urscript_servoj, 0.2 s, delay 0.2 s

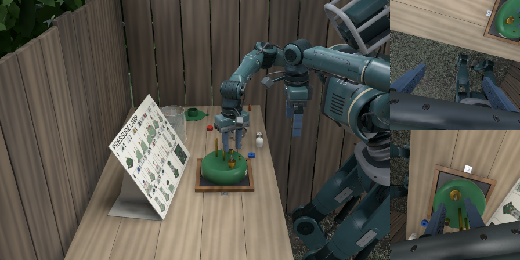R joints 103 -4 -102 66 -72 83 -49, 481 85 154, 0 1 -100, 89 45 0, 37. L joints -8 126 37 119 -46 93 -135, 314 273 332, 0 0 -100, 0 -100 0, 110. Torso joints 351. Base. Camera 536 1389 881, 5 -89 -45, -100 -3 -4
servoj([1.7980, -0.0767, -1.7885, 1.1486, -1.2624, 1.4489, -0.8606]) # right
rq_move(170) # right
servoj([-0.1382, 2.1942, 0.6473, 2.0821, -0.8110, 1.6151, -2.3595]) # left
rq_move(0) # left
set_torso([0.351])
set_base([0.000, 0.000, 0.0000])

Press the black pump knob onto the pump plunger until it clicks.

servoj([1.9312, 0.1169, -1.7513, 1.3939, -1.1865, 1.5085, -0.8109]) # right
rq_move(156) # right
servoj([-0.1390, 2.1967, 0.6487, 2.0804, -0.8094, 1.6153, -2.3595]) # left
set_base([0.000, 0.000, 0.0003])
